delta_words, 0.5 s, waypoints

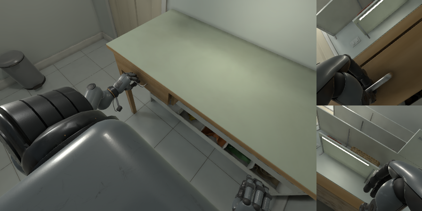R 294 530 40, 51 24 83, 12 -97 20, 21, tips 17 28 124, 25 66 125, 6 66 124, -14 65 121. L -116 602 546, 57 57 60, -38 82 -42, 0, tips 16 -40 122, 24 -48 123, 6 -48 122, -13 -49 119. Base. Head 43 57. Camera 1313, 0 84 54, 100 0 0

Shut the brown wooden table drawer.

R right 0t500499500i500500500m500500500r500501500 L left 2 up 3 near 2 tipaway 0 open 6t501508500i501487501m500483503r498483502 B500500500 E500500
